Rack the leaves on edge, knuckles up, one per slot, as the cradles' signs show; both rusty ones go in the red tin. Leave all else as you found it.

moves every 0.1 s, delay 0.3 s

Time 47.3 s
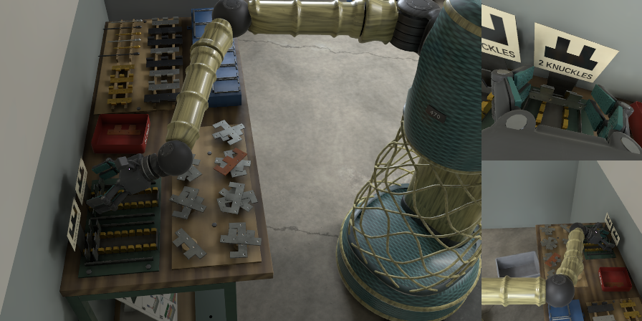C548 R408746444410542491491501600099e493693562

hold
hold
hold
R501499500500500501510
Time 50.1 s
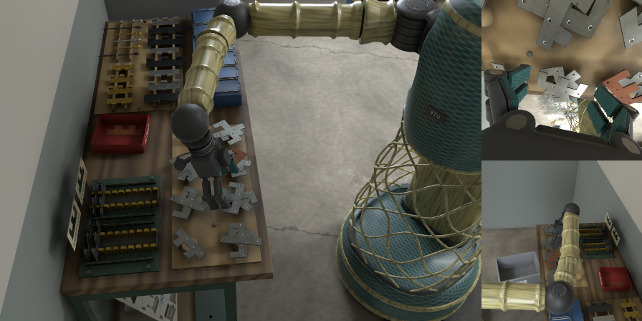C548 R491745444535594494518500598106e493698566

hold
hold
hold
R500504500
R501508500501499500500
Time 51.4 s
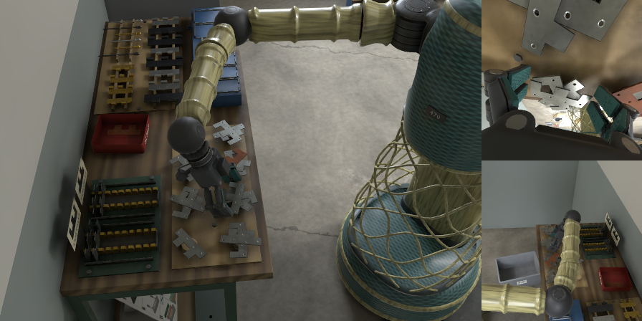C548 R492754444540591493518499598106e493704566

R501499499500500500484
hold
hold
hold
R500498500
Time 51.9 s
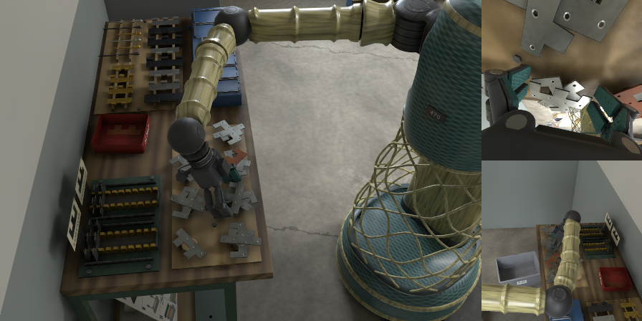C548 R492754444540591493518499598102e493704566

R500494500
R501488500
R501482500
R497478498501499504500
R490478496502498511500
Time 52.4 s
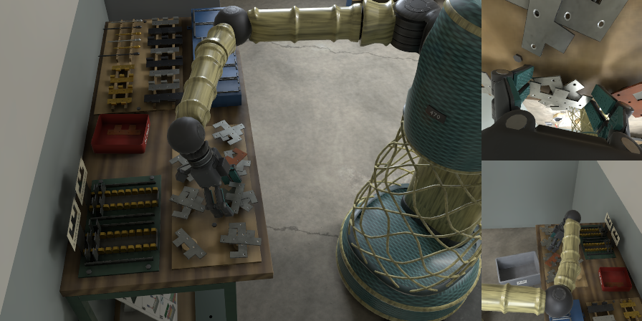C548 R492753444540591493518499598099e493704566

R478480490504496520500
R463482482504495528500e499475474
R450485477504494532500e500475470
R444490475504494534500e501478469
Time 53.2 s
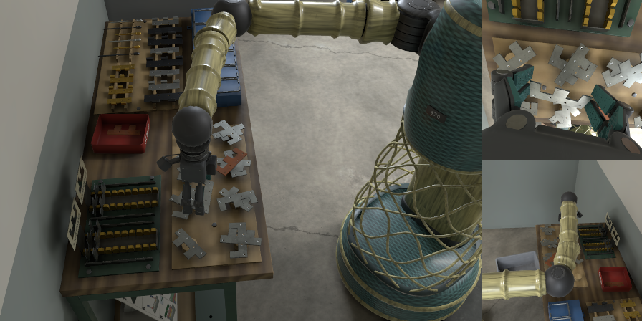C548 R470739435491600502509499600099e493688553

R440503474500494533500e502505477
R441506474499494533500
R447510478499494532500
R456511483499494528500
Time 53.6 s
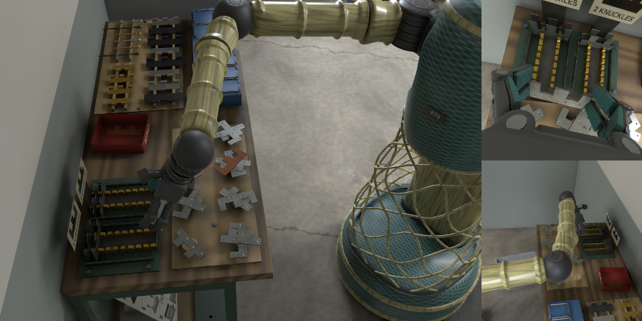C548 R444738423446584501501499600099e494682541

R469511489499496521500
R482510494499497514500
R492507497499498508500
hold
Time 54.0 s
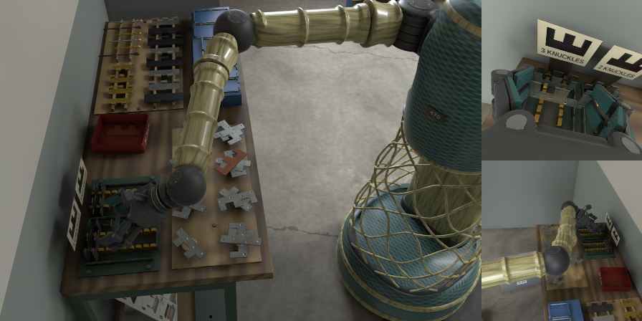C548 R421742414416553495494499600099e495687532

R500500500
hold
hold
R501504500500500501500
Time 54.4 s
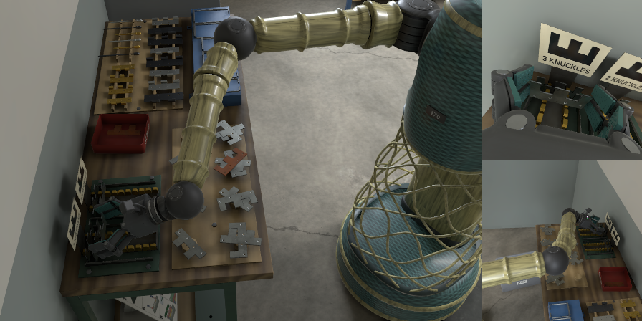C548 R416745412409541492491499600099e495690530

R501507500
R501510500
R500511500
R500511500
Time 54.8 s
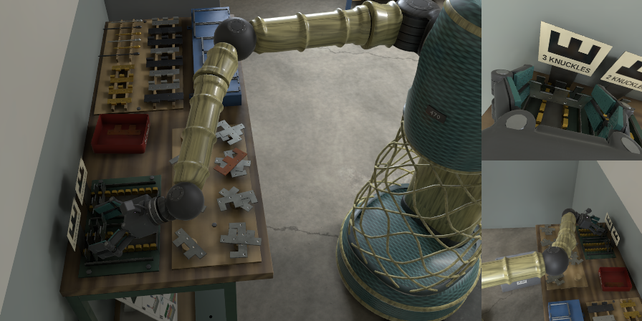C548 R416746412409541492491499600099e495691530

R501508500
hold
R501500500
hold
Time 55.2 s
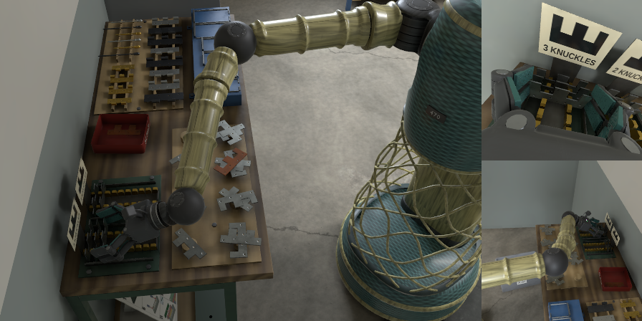C548 R416751412409541492491499600099e495693529

hold
R500500499500500501510
R500500499500500501506
hold
hold
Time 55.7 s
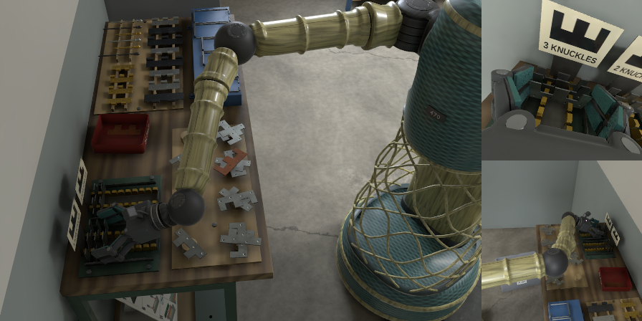C548 R416751412409540492491500600099e495693529

R503496500
R507492501
R513488503500501497500
R519486507500504493500
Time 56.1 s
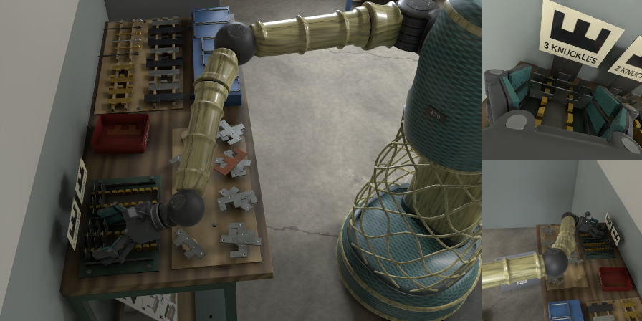C548 R416751412409540492491499600105e496694529

R529486515500508488500
R540487525500511483500
R548488533499512481500
R552490538499513480500e497493528
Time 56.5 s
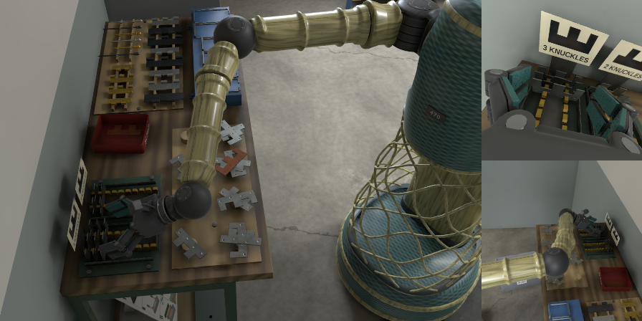C548 R423746414411546495495500600105e495690531

R552494540498513479500e497497530
R552497541497513479500e497501531
R552497542497514480500
R552499542496514480500
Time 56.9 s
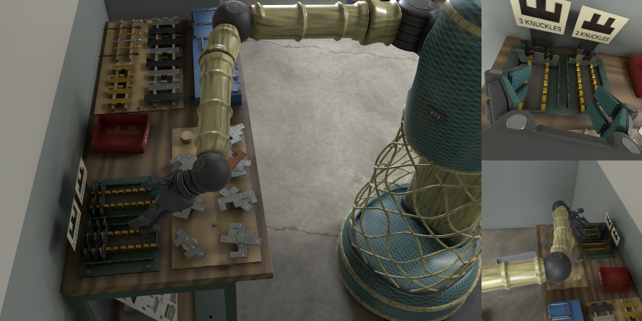C548 R444741429427568508512501599105e494685542

R552502542494514480500
R551503543493514480500
R551505543493514479500e503516545
R551508542491514479500
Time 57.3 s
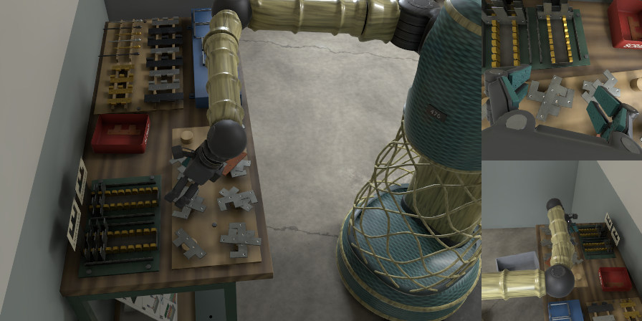C548 R466741447452586514530501595105e493686557

R546511537490513480500
R537513531491512482500
R525514521493510486500
R514513510494508490500
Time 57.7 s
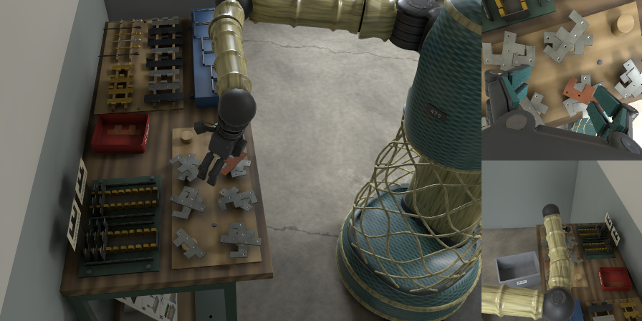C548 R487743465480598509549502587105e494691577

R506509504497505494500
R502504501499502497500
hold
hold
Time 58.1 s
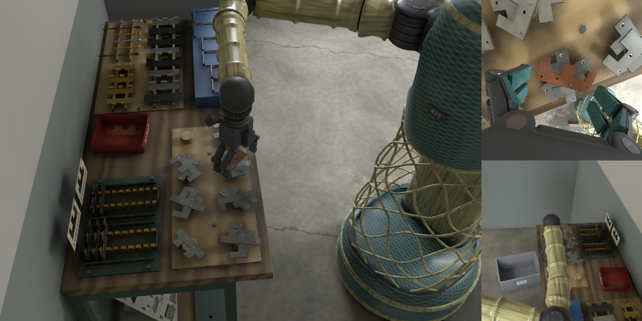C548 R496749472498600500560501580105e498696592

hold
R500504500500499499500
R500509500
R500509501500499499500
R500506500
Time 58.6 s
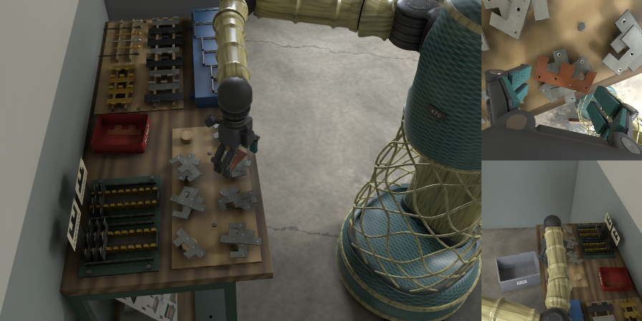C548 R497749473500600500561500579105e498697593

R501503500
hold
hold
hold
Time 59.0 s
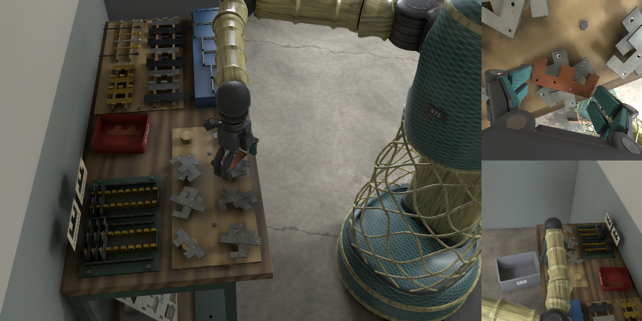C548 R496752473502600500560499580105e498698593

R500499499500500500485
hold
hold
hold
R501497500
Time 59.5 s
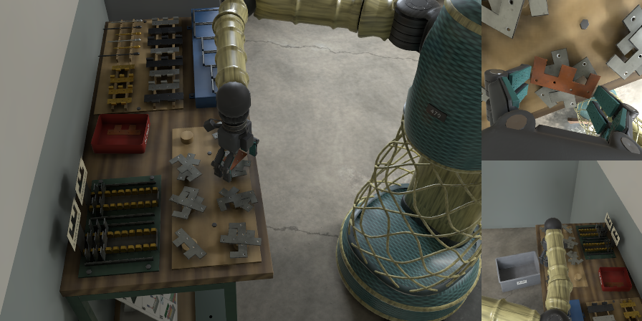C548 R496753473502600500560499580105e498698593

R501491500
R497485501500503500500
R490481503500507500500
R477481507500511500500
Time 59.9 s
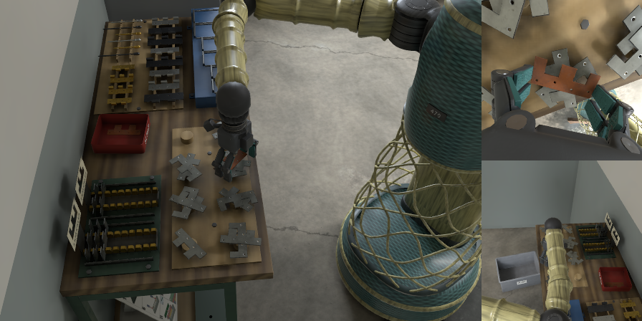C548 R496752473502600500560499580099e498698593

R462482512500514500500e502497507
R452486515500516500500
R446490517500516501500
R444494518500516502500
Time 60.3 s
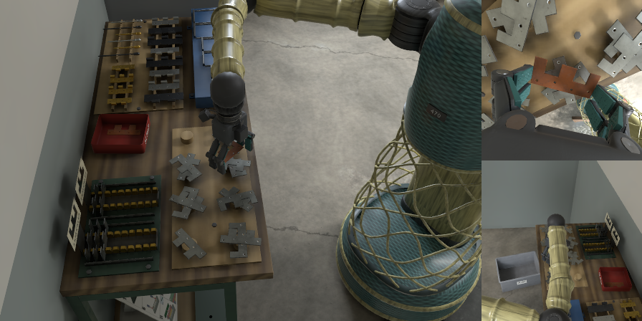C548 R491745474502600500567499574099e498694595

R444496518501516501500
R444497517501515501500e499500497
R444498516500515502500e498503495
R444500517500515502500
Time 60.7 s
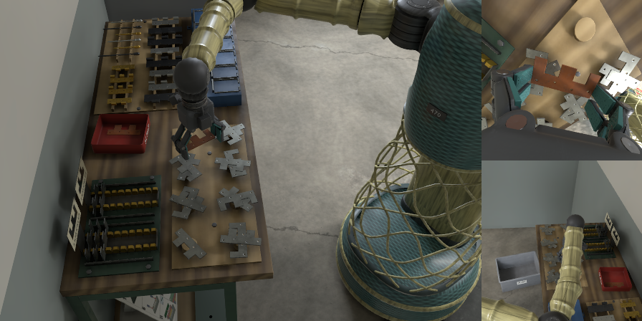C548 R469741481502600499583499556099e499693598

R444501518500515501500
R444504518501516501500
R444506517501516502500
R449507515501516502500
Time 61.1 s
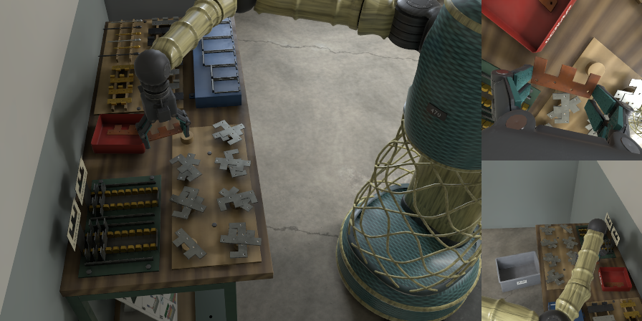C548 R444740488502600499593499536099e499693596

R458507513500514502500e495503483
R471508508500511502500e496506487
R483507505501509502500
R492504501501506501500
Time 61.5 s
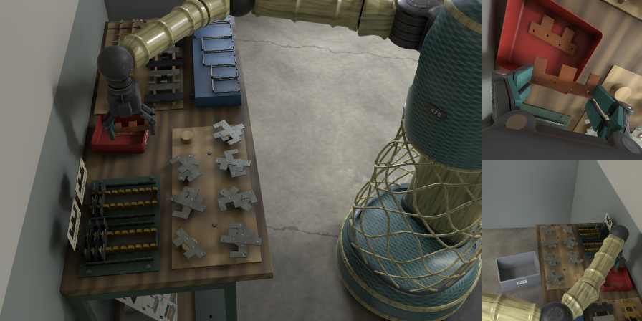C548 R421743496502600500599498513099e497693589

hold
hold
hold
R499505499
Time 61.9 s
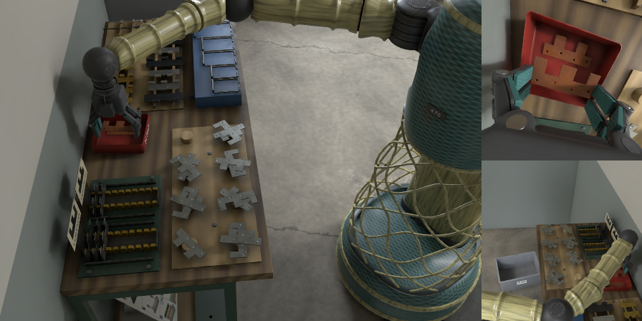C548 R412746498500600500600500499099e496695584

R498511498
R499517498
R500520499
R501519500500500501500
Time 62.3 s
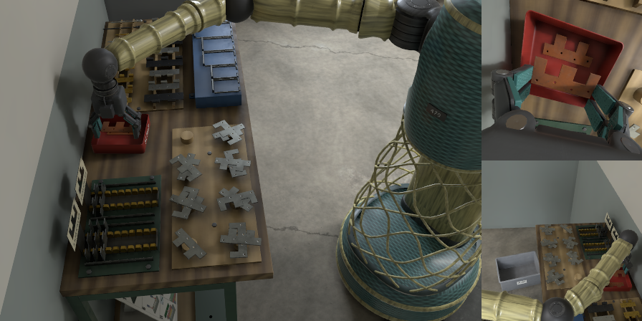C548 R411747498500600500600500499099e496695584

R501516500
R501511499
R501506499
hold
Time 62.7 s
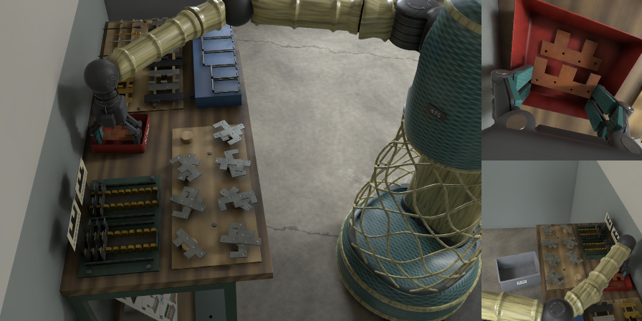C548 R411755498500600500600500499099e495698584

hold
R500500500501500500510
R500500500501500500507
hold
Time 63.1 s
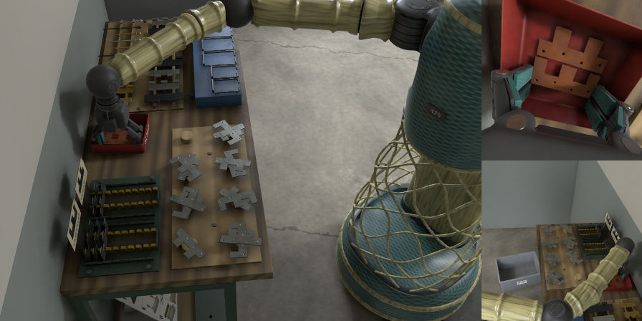C548 R411758498500600500600500499099e495699584

hold
R501496500
R501491499
R501481499
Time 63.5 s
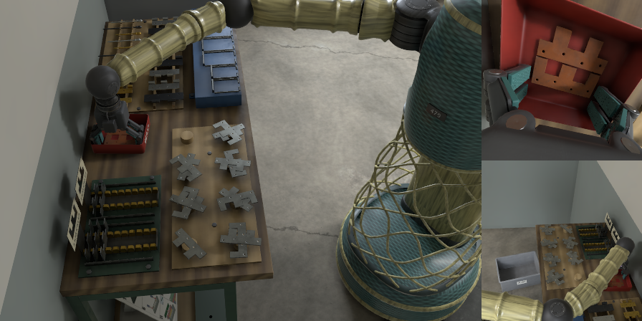C548 R411759498500600501600500499106e495699583

R501469499
R502464499499499501500
R503465499498499502500
R508464497497496504500e504492514
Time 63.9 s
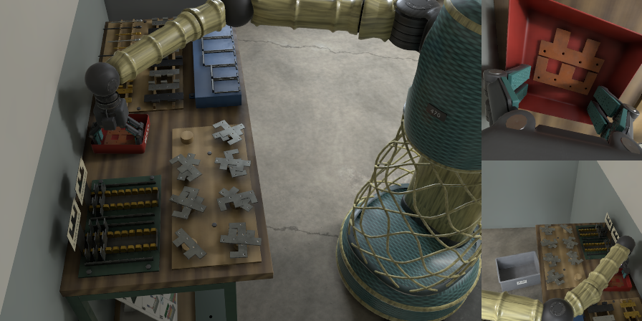C548 R411755498500600501600500499106e495697583

R516455493496490505500e506490519
R526453490497480505500e504487516
R534458488500469503500e504489513
R538468485503461502500
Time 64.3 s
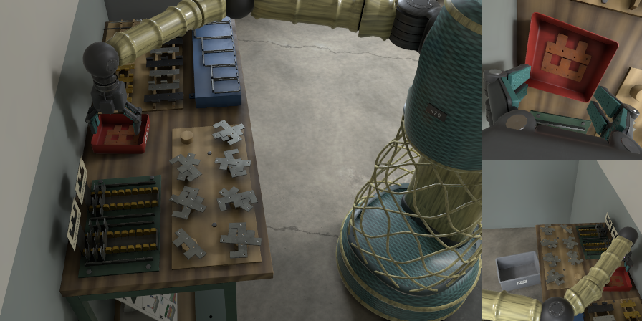C548 R412740497497600498600503502106e496692586

R539477485505457501500
R539483485506455500500
R540487485506455499500
R540491485507455499500e499497496
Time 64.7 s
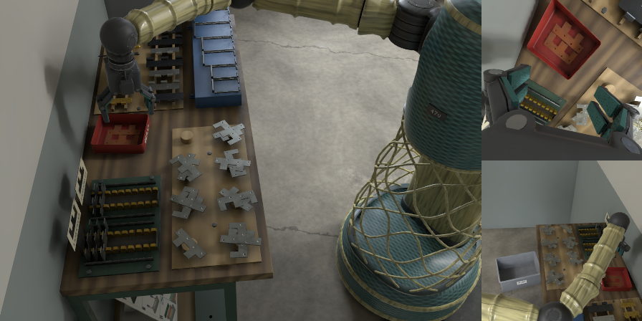C548 R426722492492600494590509543106e498687593

R540495485508454498500e498500493
R539499485508454497500
R540501485508455496500e499486491
R540503485508455495500e500476490
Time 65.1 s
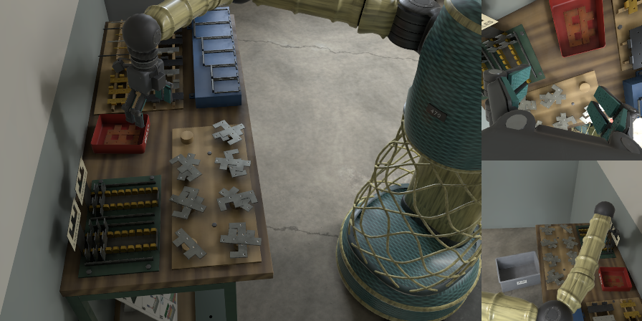C548 R442716487494600499544503590106e498684593

R540505485509455494500e501471488
R539509485509456493500e500476485
R538512485509457492500e500476482
R538516486509457490500e500477479
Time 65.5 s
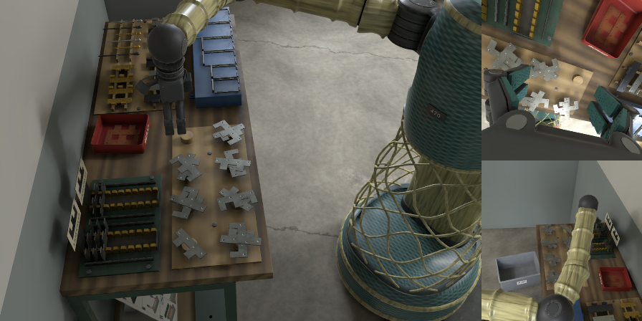C548 R459716481496600508477492597106e498679589

R538520486510458489500e499482476
R537528486510462488500e498486471
R536537487511468488500e497490467
R529541490510478490500e496500470
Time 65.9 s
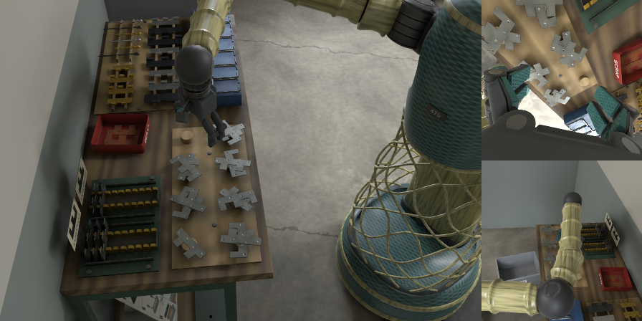C548 R476722475498598520422486561106e498668582

R519540493507490492500e495511476
R510533496505497495500e495515484
R504523499503500497500e497510490
R502512500e499504495
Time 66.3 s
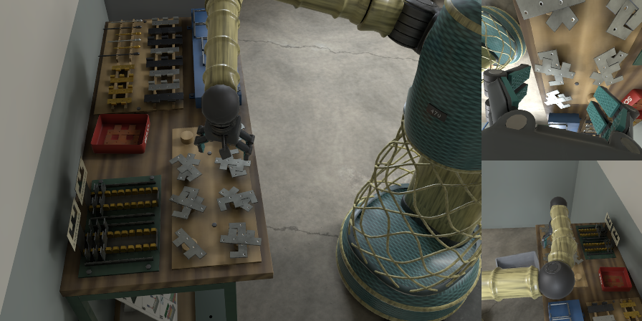C548 R491736470501594535401495516106e497664569

Re499504500
R501499500500500500500
hold
hold
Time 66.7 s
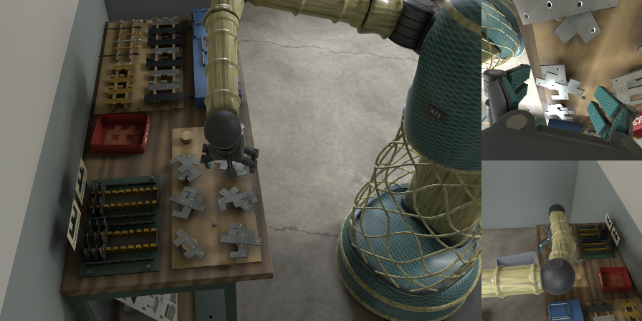C548 R493747469505591540401500514106e496669564

R500504500
R500509500501500499500
R500513500e499510498
R500515500
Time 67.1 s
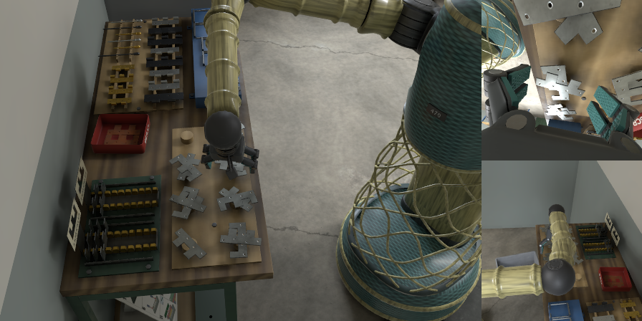C548 R493747469505591540401500514106e495669564

R500513500
R500508500
R501505499
hold
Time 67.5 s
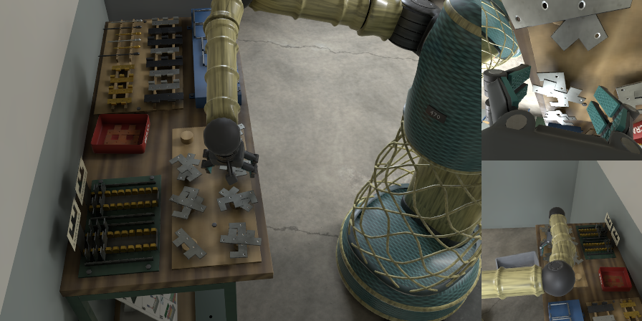C548 R493753469506591541401501514106e495673563

R500500500
hold
R500499500500500500484
hold
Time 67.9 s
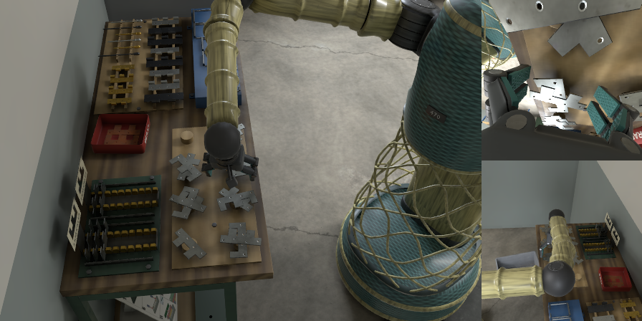C548 R493755469506591541401501514106e495674563

hold
R501500500
R501499500
R501496500
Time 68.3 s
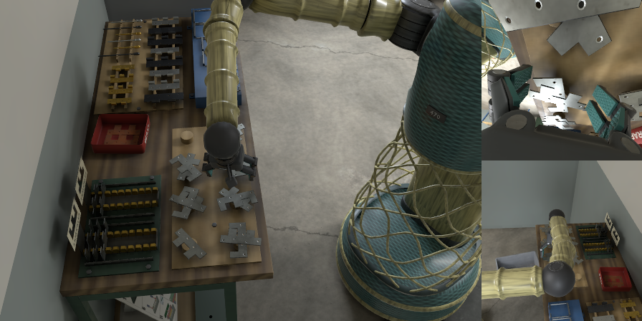C548 R493755469506591541401501514099e495674563

R500492500
R500485499
R500480499499501500500
R496479498494505501500
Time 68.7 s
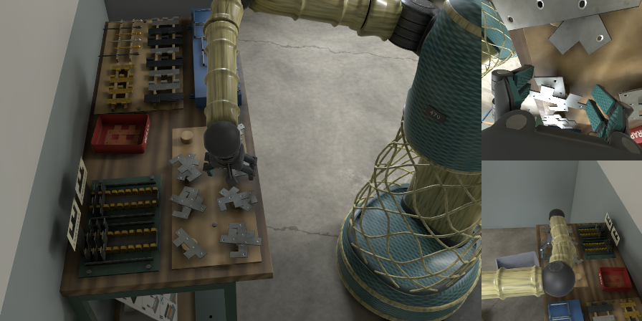C548 R493754470506591541401501514099e495673563

R489481496487511503500
R475482491480518506500
R462484487475522509500e504507539
R453487484473524511500e504511536
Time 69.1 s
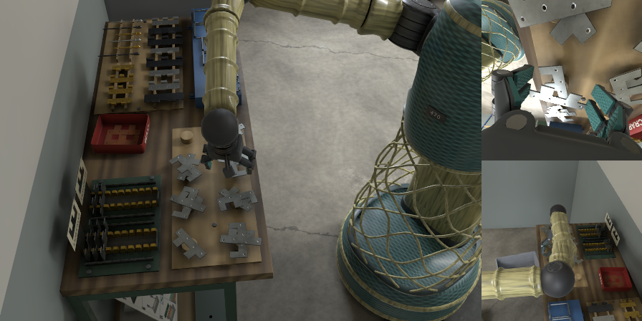C548 R492746469507593535402500519099e496670566

R447490483474524514500e505509533
R444493482475524517500e504508525
R444494482477524519500e503508519
R444497482479524521500e501508510
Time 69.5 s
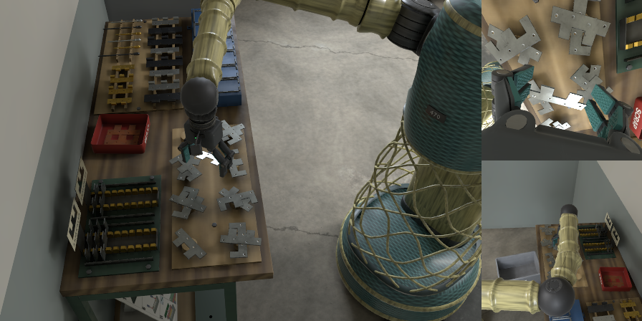C548 R475740463500600499413500550099e497672580

R443499483481523523500e499508502
R443501483483523524500e497509494
R443503483485523525500e494512482
R444506484488524527500
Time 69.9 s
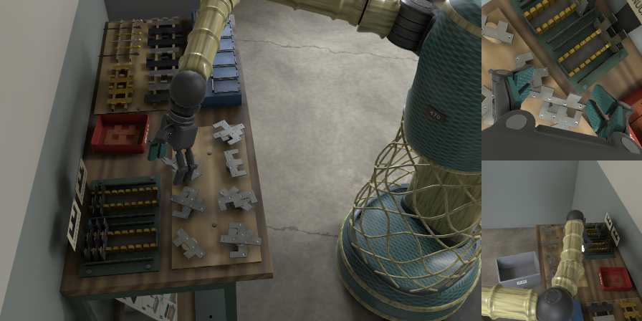C548 R451738455468591473436500577099e498675587

R447509485490524528500
R456510488492521526500
R467510491495517522500
R479509495498512516500
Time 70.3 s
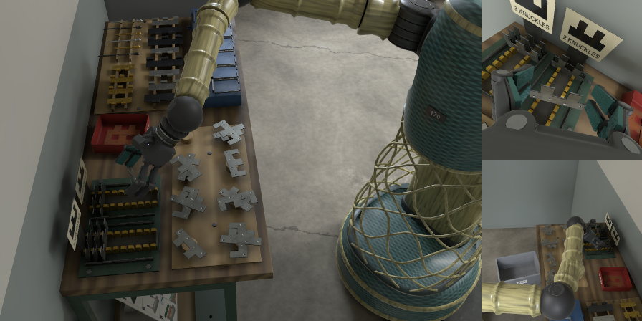C548 R426740448430567475466500594099e496680580

R489507497499507510500
R496504499499503505500
hold
hold
